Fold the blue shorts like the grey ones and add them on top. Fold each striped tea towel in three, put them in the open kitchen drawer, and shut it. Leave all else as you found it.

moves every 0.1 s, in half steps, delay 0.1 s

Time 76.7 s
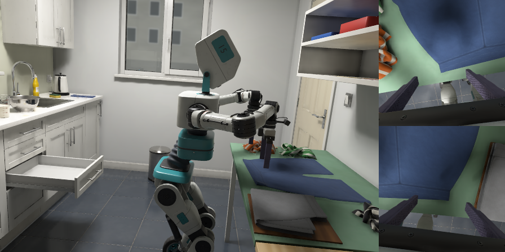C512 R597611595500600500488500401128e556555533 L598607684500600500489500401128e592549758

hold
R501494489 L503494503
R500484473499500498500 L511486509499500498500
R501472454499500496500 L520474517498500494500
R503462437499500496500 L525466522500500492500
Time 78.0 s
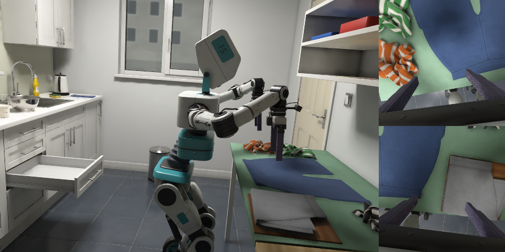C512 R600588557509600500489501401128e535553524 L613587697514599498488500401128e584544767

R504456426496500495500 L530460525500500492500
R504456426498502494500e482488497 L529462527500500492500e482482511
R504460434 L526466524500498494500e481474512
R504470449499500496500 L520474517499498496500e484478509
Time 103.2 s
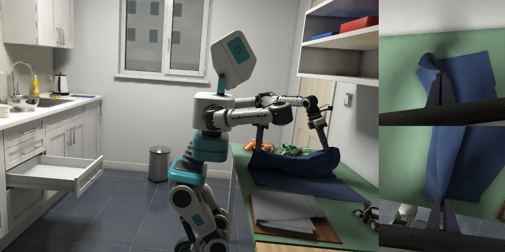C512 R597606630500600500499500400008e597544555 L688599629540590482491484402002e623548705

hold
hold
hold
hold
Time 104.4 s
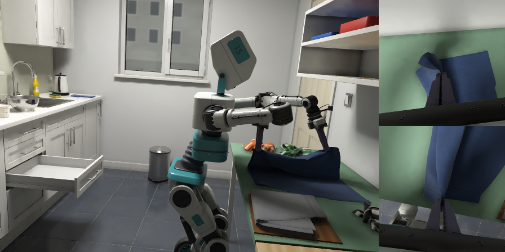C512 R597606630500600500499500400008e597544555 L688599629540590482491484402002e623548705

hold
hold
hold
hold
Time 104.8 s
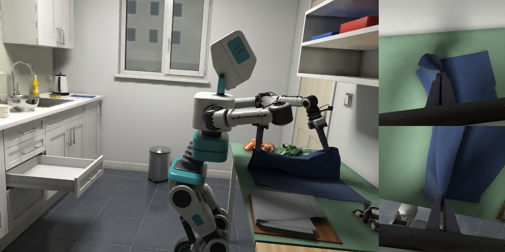C512 R597606630500600500499500400008e597544555 L688599629540590482491484402002e623548705

hold
hold
hold
hold
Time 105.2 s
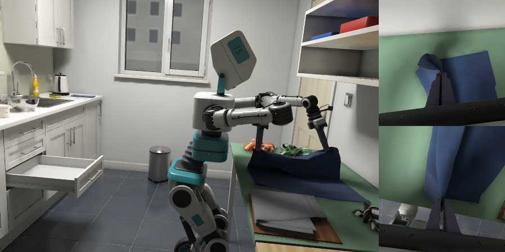C512 R597606630500600500499500400008e597544555 L688599629540590482491484402002e623548705

L501500502
R501500502 B500500499
L501500504 B500500497
L501500504500498500500 B500500496
R501500502500498500500 L502498506 B500500495
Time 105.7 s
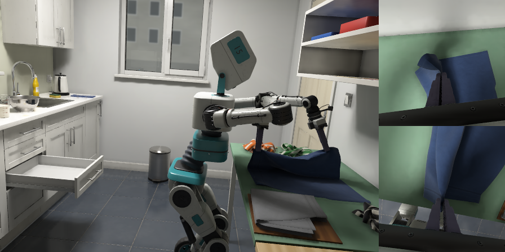C512 R597606630500600500498500400008e597544555 L688599628540590482491484402002e623548705

R501500504 L500498508 B500500493
R502500506500498500500 L501500512500498500500 B500500492
R502498506500498500500 L501500512 B500500491
R502498508500496500500 L503500516500498500500 B500500490
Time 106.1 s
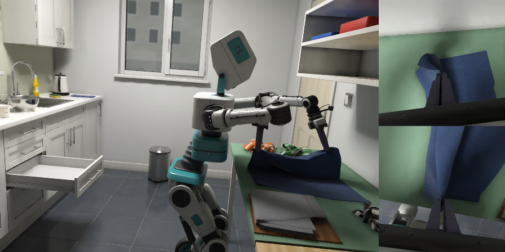C512 R597606629500600500498500400008e595544555 L687599627540590482490484402002e624548705

R504500507 L504500520500496500500 B500500489
R505500509500496500500 L504500522500496500500 B500500488
R503500512500496500500 L505500524500496500500 B500500487
R503500512502496499500 L505500526500496500500 B500500485
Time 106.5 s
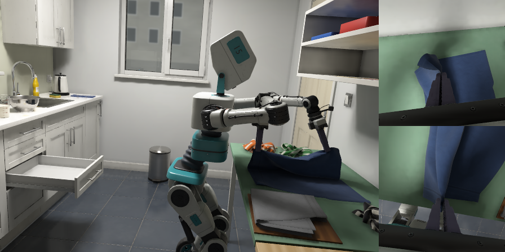C512 R597606629500600500497500400008e593544554 L687599626540590481489484402002e627548705

R505500511502494499500 L506500527500496500500 B500500484
R506500513500494500500 L506500529500494500500 B500500484
R504500515500494500500 L508500533500494500500e500490529 B500500483
R505500517500494500500 L507500538500494500500e502492529 B500500482
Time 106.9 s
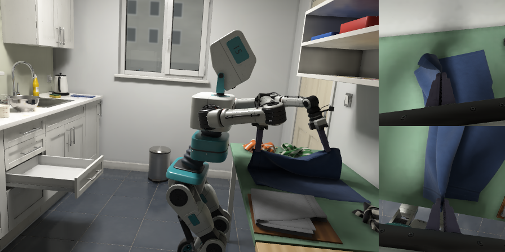C512 R596606628500600500497500400008e589544553 L687599625539590481488484402002e630547705

R506500515500494500500 L507498538500494500500 B500500481
R507500517500492500500 L507500540500492500500 B500500480
R507500517500492500500 L507500540500492500500 B500500479
R507498519500492500500 L508500541500492500500 B500500478
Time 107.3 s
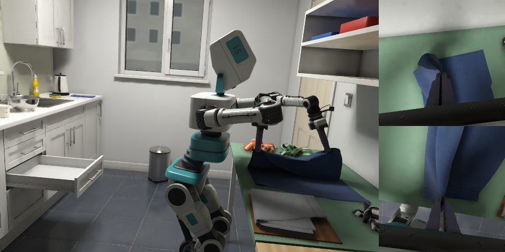C512 R596606628500600500496500400008e585544554 L686599623539590481488484402002e633547706

R507500519500492500500 L509500545500492500500 B500500478
R508500521500492500500 L509500547500492500500 B500500478
R508500521500492500500 L510500549500492500500 B500500477
R508500521502492499500 L510500549500492500500 B500500476
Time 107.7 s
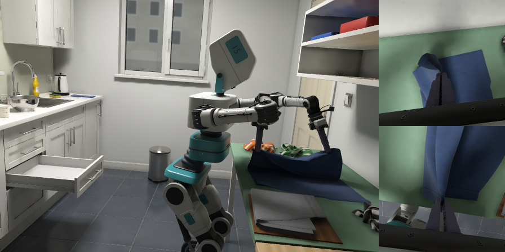C512 R596606627500600500495500400008e581544554 L686599623539590480487484402002e637547707

R509500523502492499500 L510500549500490500500e499496540 B500500476
R509498523499490498500 L510500549500490500500e498492538 B500500476
R510498522499490498500 L511500551500492500500 B500500476
R510500522500490500500 L511500553501492502500 B500500476
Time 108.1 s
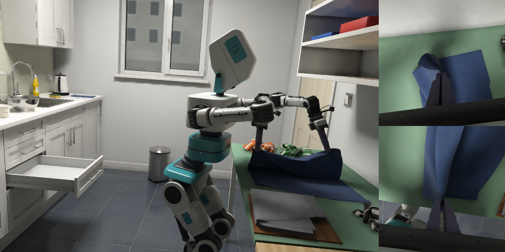C512 R596606627500600500495500400008e576544555 L686599622539590480487484402002e641547708

R509500523500490500500 L511498553500490500500 B500500475
R509500523500490500500 L511500553502490499500 B500500475
R509500524500490500500 L511500553502490499500 B500500475
R509500524500492500500 L511500553500490500500 B500500475
